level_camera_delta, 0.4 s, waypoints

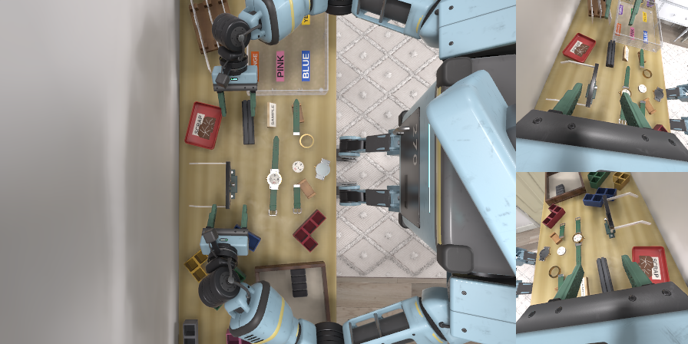R -88 815 175, 0 70 -72, -100 1 0, 70. L -108 782 -95, 1 70 71, 100 0 -1, 70. Base. Camera 1810, -4 100 1, 100 4 0

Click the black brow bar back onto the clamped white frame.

done
